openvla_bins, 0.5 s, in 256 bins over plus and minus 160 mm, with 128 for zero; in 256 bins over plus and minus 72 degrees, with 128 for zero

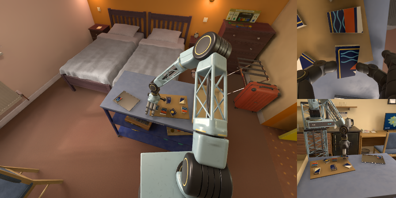R 52 69 1118, -1 65 76, -43 68 -59, 43, tips 0 -34 158, 30 96 176, 0 32 161, -30 96 176. Base. Camera 1800, 0 -63 -78

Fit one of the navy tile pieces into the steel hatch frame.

61 115 126 126 168 181 47 128 128 128 128 127 128 128 128 128 128 128 128 128 128 128
